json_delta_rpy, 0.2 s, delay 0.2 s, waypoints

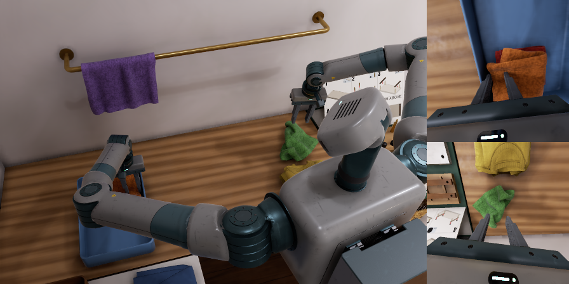R 615 -323 983, 14 -2 -99, 34 94 3, 46. L 670 390 846, -1 -3 -100, 18 98 -3, 36. Base. Camera -296 489 2099, 62 -29 -73, -42 -91 0

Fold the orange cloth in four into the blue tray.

{"right": {"position": {"x": 0.1, "y": 0.5, "z": 0.1}, "rotation": {"roll": 0.0, "pitch": -0.2, "yaw": -0.9}}, "left": {"position": {"x": 0.1, "y": 1.5, "z": -4.7}, "rotation": {"roll": 1.2, "pitch": 0.1, "yaw": 0.0}, "grip": 0.26}}
